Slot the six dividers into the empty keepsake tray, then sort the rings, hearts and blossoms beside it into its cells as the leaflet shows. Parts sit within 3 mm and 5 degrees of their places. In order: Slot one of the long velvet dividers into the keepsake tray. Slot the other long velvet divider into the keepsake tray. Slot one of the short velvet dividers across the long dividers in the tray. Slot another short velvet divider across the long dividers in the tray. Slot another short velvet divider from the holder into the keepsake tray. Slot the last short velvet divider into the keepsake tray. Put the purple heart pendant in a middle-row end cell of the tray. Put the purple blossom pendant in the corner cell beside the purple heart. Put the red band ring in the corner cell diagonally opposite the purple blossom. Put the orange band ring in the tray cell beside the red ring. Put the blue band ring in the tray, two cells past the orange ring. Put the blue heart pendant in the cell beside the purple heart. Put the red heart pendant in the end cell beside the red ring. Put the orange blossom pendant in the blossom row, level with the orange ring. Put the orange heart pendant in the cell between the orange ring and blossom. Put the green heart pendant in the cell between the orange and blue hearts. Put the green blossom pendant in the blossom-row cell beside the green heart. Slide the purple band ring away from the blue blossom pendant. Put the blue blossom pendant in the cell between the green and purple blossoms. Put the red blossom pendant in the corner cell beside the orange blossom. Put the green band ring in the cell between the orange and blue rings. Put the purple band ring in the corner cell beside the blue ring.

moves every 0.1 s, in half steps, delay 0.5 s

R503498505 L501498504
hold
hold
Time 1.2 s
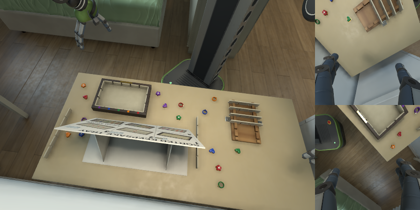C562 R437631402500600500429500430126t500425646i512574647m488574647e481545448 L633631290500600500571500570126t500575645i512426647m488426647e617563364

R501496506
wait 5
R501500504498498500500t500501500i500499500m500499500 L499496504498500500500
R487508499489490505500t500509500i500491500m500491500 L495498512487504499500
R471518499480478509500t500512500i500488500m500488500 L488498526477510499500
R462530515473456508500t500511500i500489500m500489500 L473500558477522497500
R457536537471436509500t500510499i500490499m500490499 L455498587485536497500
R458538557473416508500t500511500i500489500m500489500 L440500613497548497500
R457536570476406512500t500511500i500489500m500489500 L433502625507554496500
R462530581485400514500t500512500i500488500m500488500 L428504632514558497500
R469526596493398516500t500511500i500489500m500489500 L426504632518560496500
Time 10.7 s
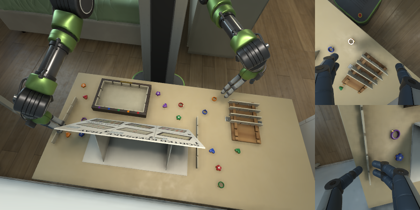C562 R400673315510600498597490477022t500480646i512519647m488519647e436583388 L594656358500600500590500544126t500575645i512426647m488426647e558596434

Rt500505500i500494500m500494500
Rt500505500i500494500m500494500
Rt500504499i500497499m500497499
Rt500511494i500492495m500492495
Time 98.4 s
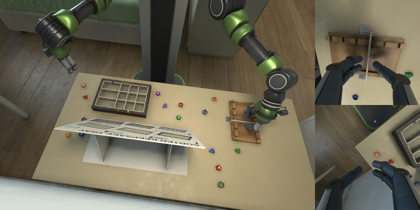C562 R405655379500600500578500438022t500480646i512519646m488519646e456596445 L605672325501599510487510401023t500520646i512481647m488481646e567596411

L499518502t500494500i500505500
L499516502t500494500i500505500m500505500
Lt500494500i500505500m500505500
Lt500494500i500505500
Lt500494500i500505500m500505500
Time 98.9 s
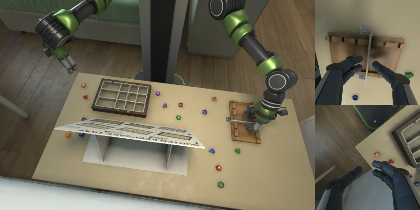C562 R405655379500600501578500438022t500480646i512519646m488519646e456596445 L605672325501599510487510401019t500518646i512483647m488483646e567596411

Lt500495500i500505500m500505500
Lt500499499i500501500m500505500
Lt500491495i500506497m500505497
L500500502t500484491i500512494m500511494
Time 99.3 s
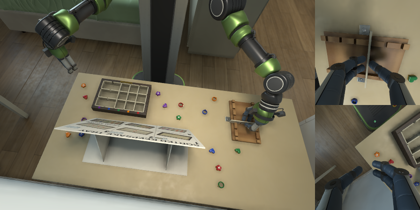C562 R405655379500600500578500438022t500480646i512519646m488519646e456596445 L605675325501599510487510401006t500511646i512488647m488488647e567596411

Lt500477487i500517492m500515492
Lt500479488i500516492
Lt500480489
hold
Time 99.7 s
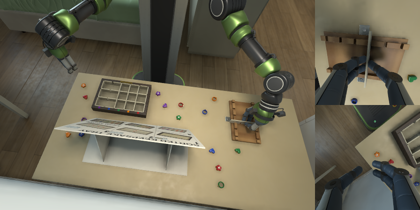C562 R405655379500600500578500438022t500480646i512519646m488519646e456596445 L605675325501599510487510401001t500509646i512490647m488491647e567596411

hold
R500494502 L500492502
R500488502 L500482502
R500476502 L500458502
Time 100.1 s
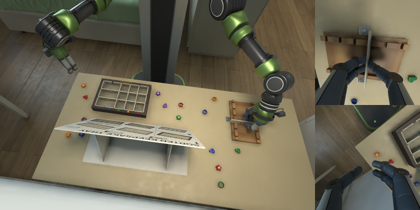C562 R405655379500600500578500438022t500480646i512519646m488519646e456596445 L605675325501599510487510401000t500507645i512491646m488491646e567596411

R499466502 L492438502500502500500
R499450502 L455430511500512500500
R499440502 L410438521500526502500
R501442504 L369458529500538502500
R501454504500502500500 L348478534502544501500
R501472504 L338494536502546501500
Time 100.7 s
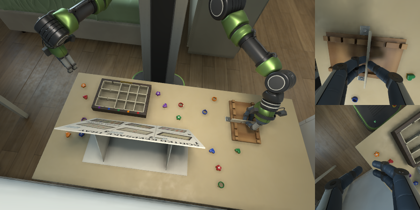C562 R405653379500600501578500438022t500480646i512519646m488519646e456596446 L605672325501600510487510401000t500507645i512491646m488491646e567596411

L336498537503548503500
R500496502500500500500 L336500535501548504500
L336500535501548504500
L336502537501546504500
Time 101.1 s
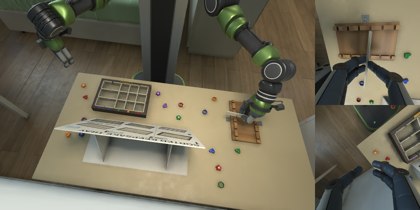C562 R405643379500600500578500438022t500480646i512519646m488519646e456596445 L592661328502600510475510404000t500507645i512492646m488491646e563597419

R500500502 L336500537503546503500
L336500537503548503500
L336500535503548503500
L336500535503548503500
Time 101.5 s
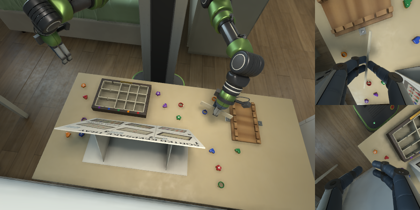C562 R405640379500600500578500437022t500480646i512519646m488519646e456596445 L563660334505599510448511415000t500507645i512492646m488491646e560597429

L336500535503548503500t500481490i500516492m500516492
L334500537503548503500
L334500537503548503500
L334500537503546503500
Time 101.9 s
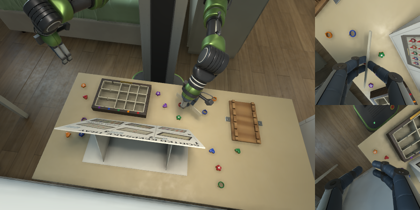C562 R405640379500600500578500437022t500480646i512519646m488519646e456596445 L535661340508599509426512434000t500507645i512492646m488491646e563596430

L336498535503546503500
L336498535503546503500
L336500535503548503500
L345506532502544501500
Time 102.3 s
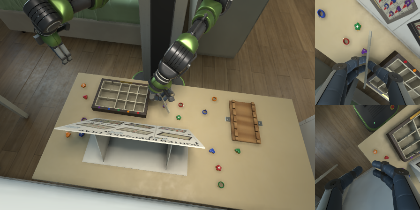C562 R405640379500600500578500437022t500480646i512519646m488519646e456596445 L509661345510599508412512455000t500507645i512492646m488491646e561597422

L363512530502540501500
L403520523500528502500
L442526514501518504500
L475522506
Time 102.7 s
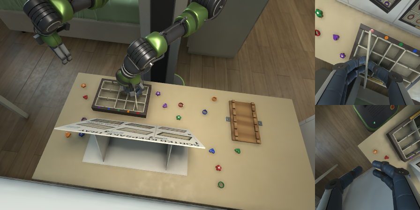C562 R405640379500600500578500437022t500480646i512519646m488519646e456596445 L477661353512599507402513486000t500507645i512492646m488492646e549595411

L490512502
hold
hold
hold
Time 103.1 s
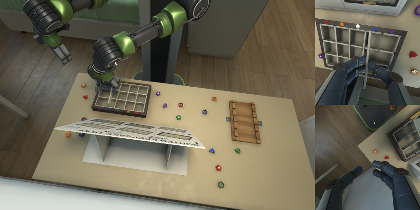C562 R405640379500600500578500437022t500480646i512519646m488519646e456596445 L452663358514599505401513510000t500507645i512492646m488492646e532590402

hold
hold
hold
hold
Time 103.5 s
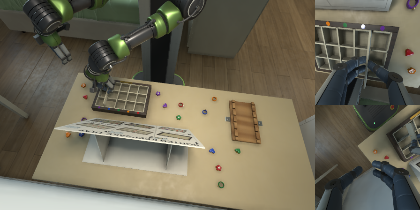C562 R405640379500600500578500437022t500480646i512519646m488519646e456596445 L449666359513599505402512514000t500507645i512492646m488492646e528588401

hold
Lt500482491i500517492
R504498501
L504498501
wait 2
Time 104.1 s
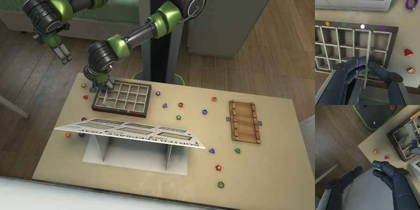C562 R405640379500600500578500437022t500480646i512519646m488519646e456596445 L448666359512599505402511514000t500507645i512492646m488492646e528588401

hold
L500500502
L500504500
L500508500500500498500
L500510500
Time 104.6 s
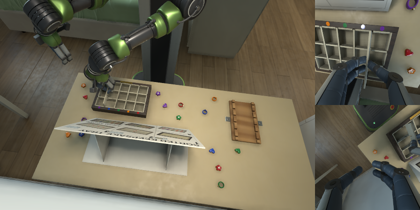C562 R405640379500600500578500437022t500480646i512519646m488519646e456596445 L449666358512599505402511514000t500507645i512492646m488492646e529588401

L500510502
L500510502
L502510501
L502510501
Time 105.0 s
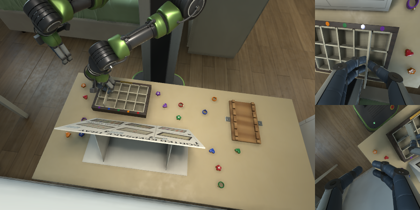C562 R405640379500600500578500437022t500480646i512519646m488519646e456596445 L449667358512599505402511514000t500507645i512492646m488492646e528588401

L501506498
L501504498498500500500
L502502500494500501500
L502504501492500502500
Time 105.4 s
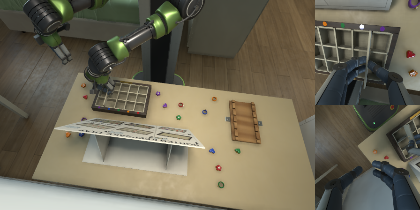C562 R405640379500600500578500437022t500480646i512519646m488519646e456596445 L448669358513599505402512514000t500507645i512492646m488492646e527587400

L503506503492500502500
R502498501 L503508503492500502500
L503510503494500501500
L502510501496500501500
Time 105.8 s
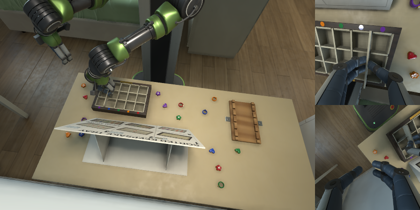C562 R405640379500600500578500437022t500480646i512519646m488519646e456596445 L448670358513599504402512514000t500507645i512492646m488492646e526587399

L502512501
L502512501
L502514501
L502514501
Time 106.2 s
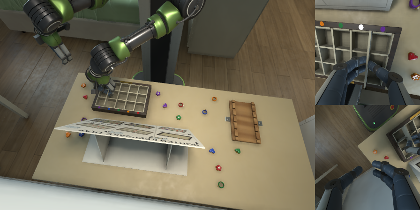C562 R405640379500600500578500437022t500480646i512519646m488519646e456596445 L448671358512599500402512513000t500507645i512492646m488492646e528588401

L502512501
L503508503
hold
hold
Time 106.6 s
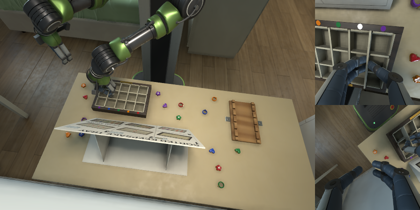C562 R405640379500600500578500437022t500480646i512519646m488519646e456596445 L448674358512599499402512513000t500507645i512492646m488492646e528588401

Lt500489495i500510495m500510495
Lt500498499i500502499m500502499
Lt500501500i500499500m500499500
Lt500503500i500498500m500498500
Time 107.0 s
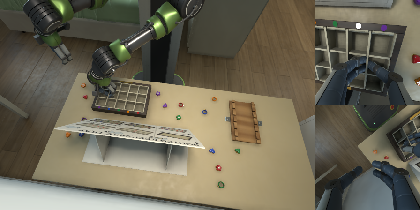C562 R405640379500600500578500437022t500480646i512519646m488519646e456596445 L448676358512599499402512513000t500507645i512492646m488492646e527587401

Lt500503500i500497500m500497500
Lt500507500i500494500m500494500
Lt500511500i500492500m500491500
Lt500509500i500493500m500493500
Lt500505500
hold
L502492500
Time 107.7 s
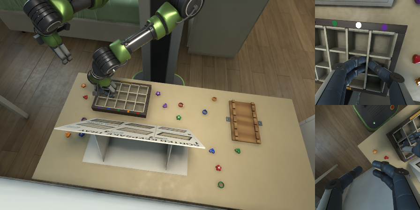C562 R405640379500600500578500437022t500480646i512519646m488519646e456596445 L448676358512599499402512513004t500510645i512490646m488489646e527587401

L502474500
L502458500
L502450501
L502456501
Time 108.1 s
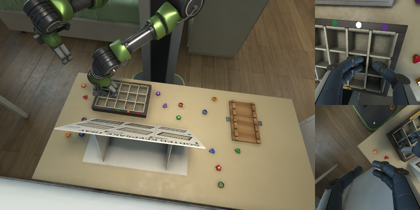C562 R405640379500600500578500437022t500480646i512519646m488519646e456596445 L448676359512599499402512513021t500520645i512482646m488482646e527587401

hold
L502488501
hold
hold
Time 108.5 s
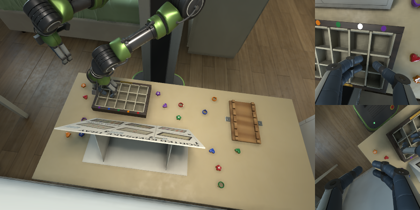C562 R405640379500600500578500437022t500480646i512519646m488519646e456596445 L448672358512599499402512513022t500520645i512481646m488481646e528588402

hold
Lt500502501i500498501m500498501
Lt500513504i500487504m500488504
Lt500529505i500469505m500473505
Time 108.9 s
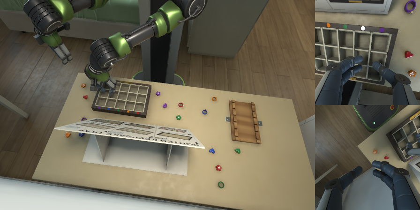C562 R405640379500600500578500437022t500480646i512519646m488519646e456596445 L448667358512599499402512513022t500520645i512481646m488481646e530589403

Lt500542502i500454501m500456502
Lt500540497i500461497m500456497
Lt500529495i500471495m500469495
Lt500516496
Li500493498
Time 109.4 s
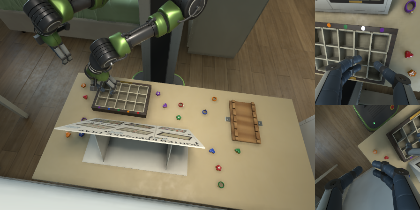C562 R405640379500600500578500437022t500480646i512519646m488519646e456596445 L449667358512599499402512513035t500526648i512475649m488475649e530589403

hold
L508498500498502500500t500493500i500506500m500506500
L528498497498506500500t500488500i500512500m500511500
L556500493500512502500m500511500
